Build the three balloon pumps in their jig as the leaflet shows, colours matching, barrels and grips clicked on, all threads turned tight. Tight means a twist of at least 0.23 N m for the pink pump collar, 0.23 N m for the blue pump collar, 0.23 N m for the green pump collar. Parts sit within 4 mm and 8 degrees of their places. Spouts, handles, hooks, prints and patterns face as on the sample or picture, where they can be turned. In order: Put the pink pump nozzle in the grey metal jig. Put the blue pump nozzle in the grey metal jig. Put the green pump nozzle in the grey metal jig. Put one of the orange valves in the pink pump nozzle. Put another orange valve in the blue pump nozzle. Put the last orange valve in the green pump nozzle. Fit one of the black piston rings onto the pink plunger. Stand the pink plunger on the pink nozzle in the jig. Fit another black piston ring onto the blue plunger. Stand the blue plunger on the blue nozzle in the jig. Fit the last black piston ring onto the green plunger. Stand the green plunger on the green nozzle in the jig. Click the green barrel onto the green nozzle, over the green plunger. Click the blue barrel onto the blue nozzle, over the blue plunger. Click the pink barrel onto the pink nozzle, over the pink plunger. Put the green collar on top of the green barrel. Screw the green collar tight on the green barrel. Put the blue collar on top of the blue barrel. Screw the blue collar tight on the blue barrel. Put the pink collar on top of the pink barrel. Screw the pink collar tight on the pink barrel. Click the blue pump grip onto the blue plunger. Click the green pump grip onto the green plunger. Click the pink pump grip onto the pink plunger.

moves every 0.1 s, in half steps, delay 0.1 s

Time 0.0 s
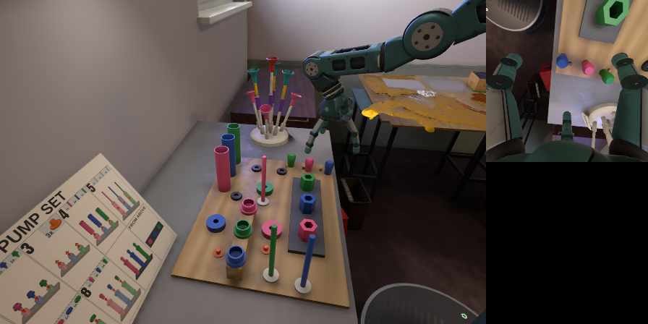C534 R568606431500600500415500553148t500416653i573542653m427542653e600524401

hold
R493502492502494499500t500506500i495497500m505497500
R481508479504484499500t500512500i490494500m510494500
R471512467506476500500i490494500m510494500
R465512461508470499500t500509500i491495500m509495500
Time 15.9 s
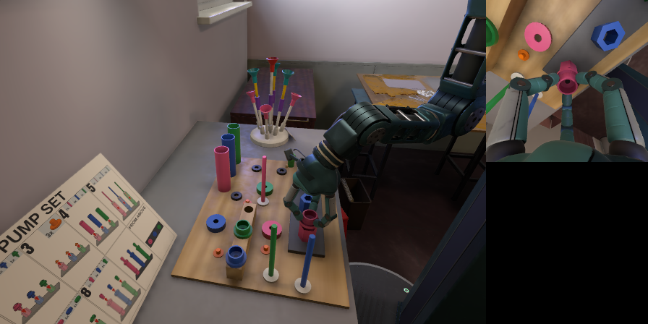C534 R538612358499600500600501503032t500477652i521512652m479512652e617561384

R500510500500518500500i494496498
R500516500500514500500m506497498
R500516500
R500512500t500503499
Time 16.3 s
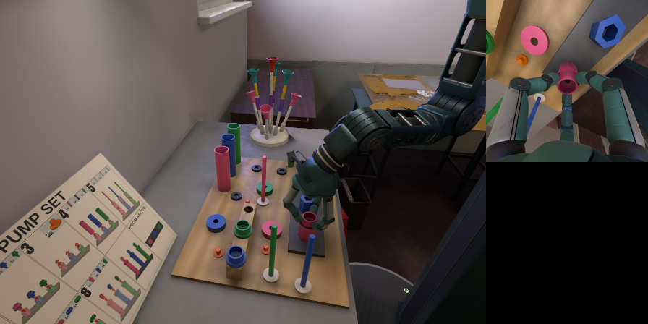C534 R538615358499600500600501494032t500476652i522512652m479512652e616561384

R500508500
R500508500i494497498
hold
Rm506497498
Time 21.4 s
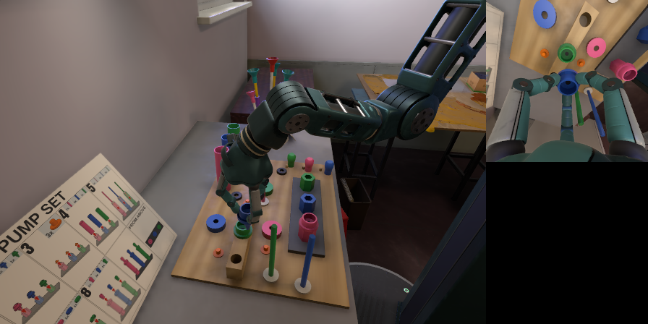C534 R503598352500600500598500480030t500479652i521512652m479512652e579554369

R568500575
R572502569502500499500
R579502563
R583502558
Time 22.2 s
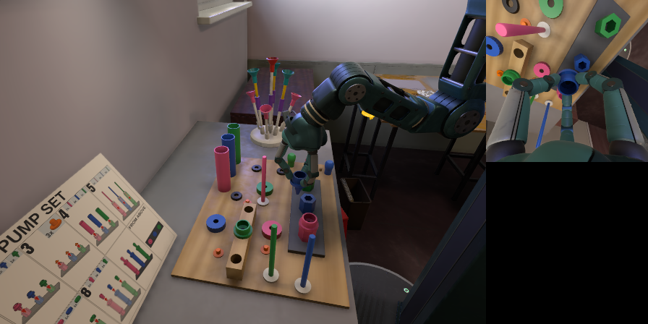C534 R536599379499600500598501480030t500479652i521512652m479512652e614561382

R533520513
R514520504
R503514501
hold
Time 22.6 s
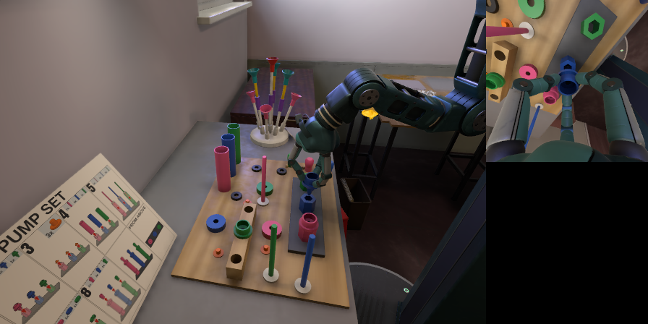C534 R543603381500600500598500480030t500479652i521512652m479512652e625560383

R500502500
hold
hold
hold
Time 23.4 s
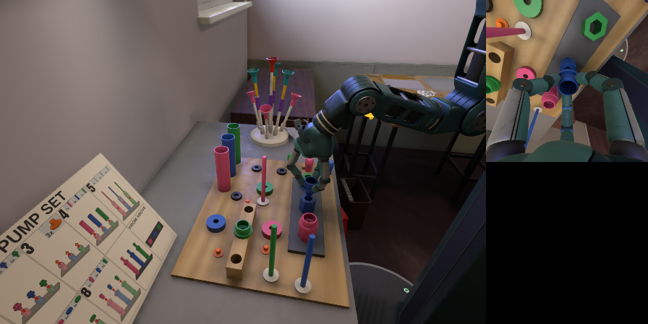C534 R543608382501600500598499480030t500479652i521512652m479512652e625560383

R500530500t500506498i492496497m508496497
R500520500498502501500i492496497m508496497
R500510500498516501500i493497498m508496497
R500510500500530500500i493497498m507496498
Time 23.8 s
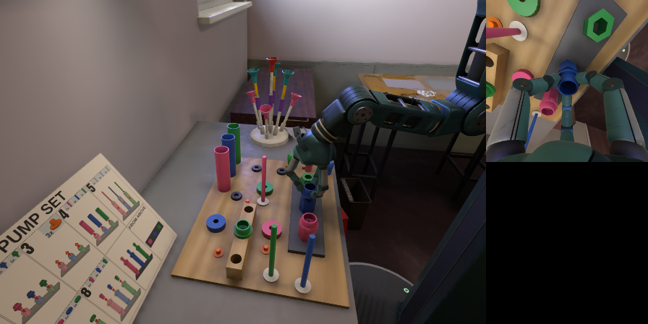C534 R543611382500600499598500478031t500479652i521512651m479512652e625560383

R500510500500536500500i493497498
R500510500500538500500i494497498
R500510500499540498500
R500510500499540498500
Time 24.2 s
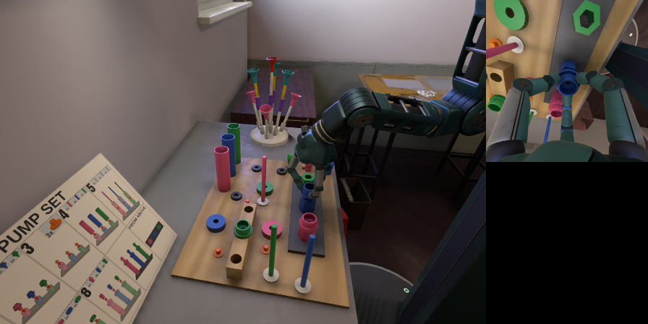C534 R543611382500600499589500454031t500479652i521512651m479512652e624560384

R500510500500538500500m507497498
R500510500500538500500
R500508500499538498500
R500508500499538498500
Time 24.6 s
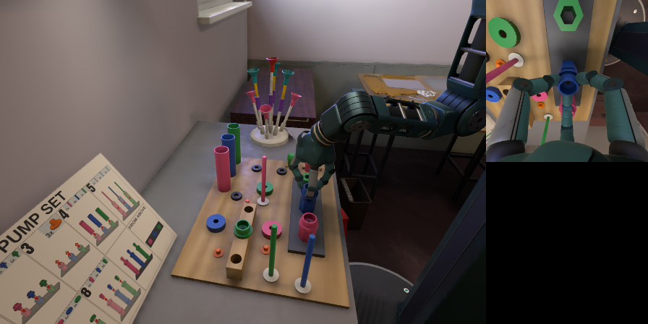C534 R543612382499600499572500431031t500479652i522512651m479512652e620561384

R502506499500538500500
R502502499500538500500
R502498499500538500500
R500498500502538499500
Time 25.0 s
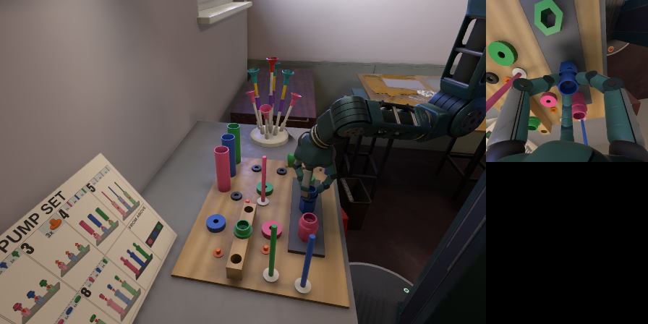C534 R543613382499600499547499412031t500478653i522512652m478512652e616561383

R500500500502538499500
R502500499499534498500
R502498499499522498500
hold
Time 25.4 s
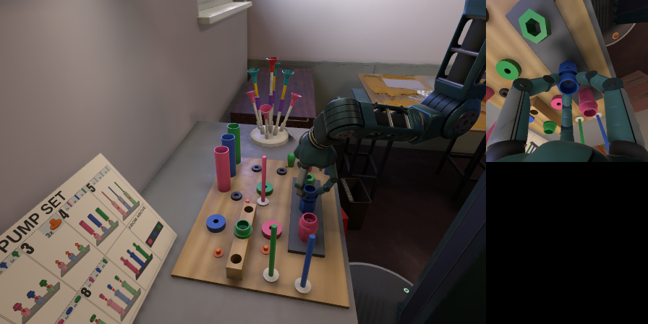C534 R543612382500600499527500404031t500478653i522513652m478512652e612561382

R502500499500502500500
hold
R502500499500500500500
R501504497500490500500t500505498i493497498m507497497
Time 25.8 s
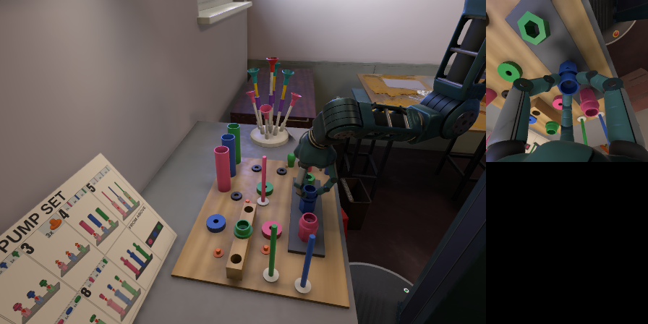C534 R543612382499600500525500403031t500479652i522513652m478513652e611561382

R501510497500482500500t500504498i493497498m507497497
R502516499499486498500i494497498m507498497
R502520499i493497498m507498498
R502516499t500504499i494498498m507498498
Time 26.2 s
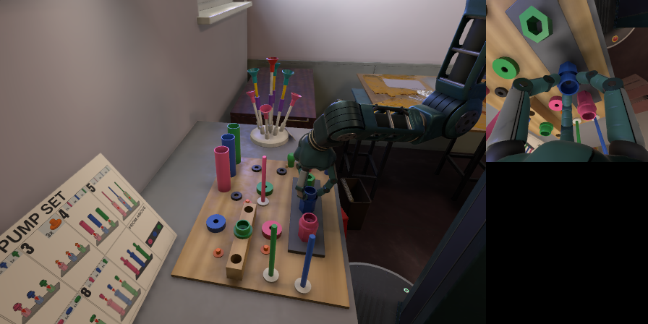C534 R543614382500600500534500406032t500479652i522513652m478513652e613561382

R502512499i494498498m507498498
Ri494498499m507498498
Ri494498498m506498498
Ri494498498m507498498
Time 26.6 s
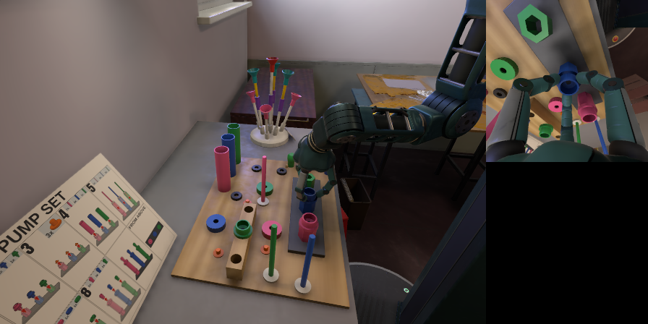C534 R543615382500600499534500406032t500479652i522513652m478513652e613561382

Ri494498498m507498498
Rt500503499i495498499m505499499
R502506499t500501500i498499500m502500500
R502500499t500499500i501500500m499500500
R502488499t500498500i501501500m499501500
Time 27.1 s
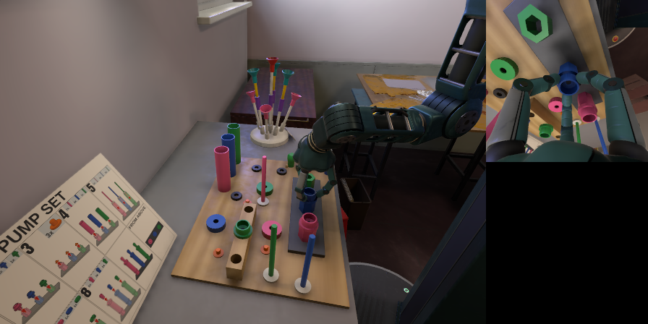C534 R543615382500600499534499406032t500478653i523513652m478513652e613561382

R501474496t500498500i502501500m498501500
R494464487501498502500t500498500i502501500m498501500
R485464478t500493500i505503500m495503500
R468476458500496500500t500488500i509505500m491505500
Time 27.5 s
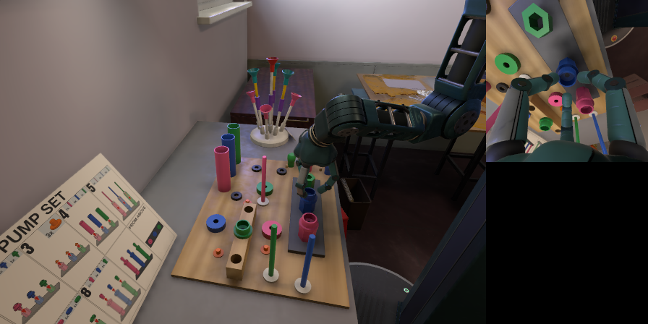C534 R542609379499600500534500406039t500475653i526515652m475514652e611561382

R449486438500492500500i507504500m493504500
R432494431500492500500i503502500m496502500
R420498433499492498500
R412500442500492500500
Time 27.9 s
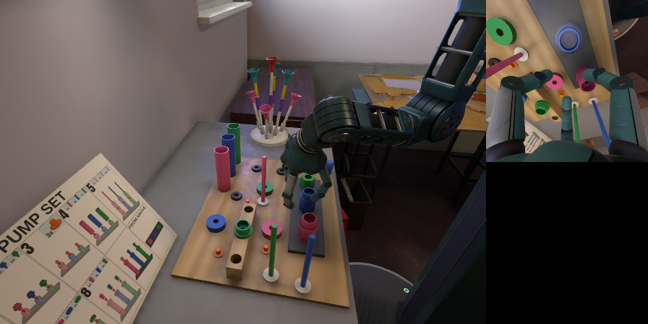C534 R531607367500600500539500408056t500464653i532518652m469518652e600560377

R408500454500492500500
R406502467500492500500
R403506478498492501500
R417510489499494503500
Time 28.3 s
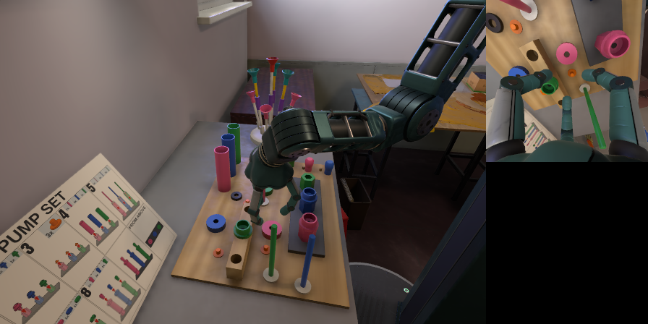C534 R511607357501600500544500410056t500464653i531518652m469518652e581554368

R436512495501496502500
R465518501
R488518502
R500512500
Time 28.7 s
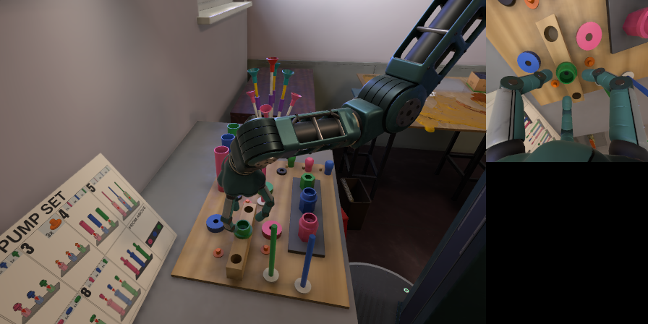C534 R499611356500600501547500412056t500464653i531518652m469518652e568547365

R500506500
R500502500500498500500
hold
hold
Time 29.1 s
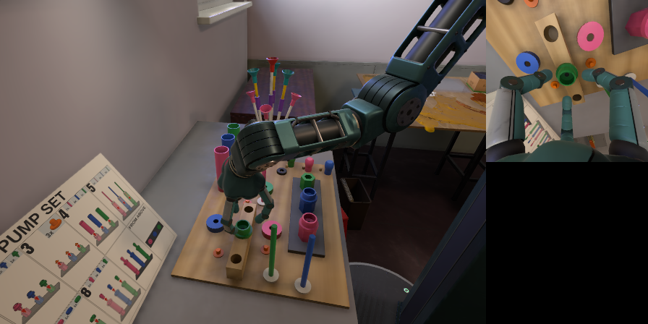C534 R499612356500600500548500412056t500464653i531518652m469518652e568547364

hold
R501514502t500506499i497498500m504498500
R501528502
R498528501498500501500t500505500i497498501
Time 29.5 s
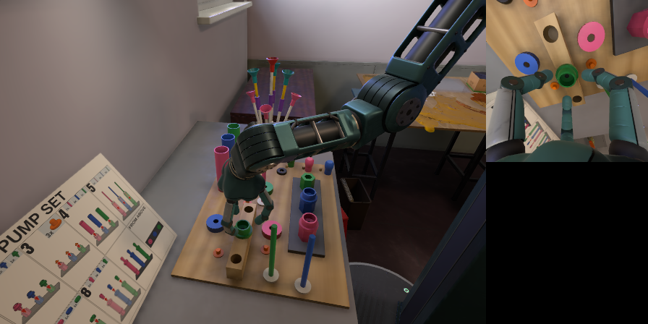C534 R499615356500600501548500412050t500468652i530517652m471517652e568547364

R498522501t500504500i497498500m504498500
R500512500t500504500i496498500m504498500
R500506500t500505500i496497500m504498500
Rt500504500i496498500m504498500
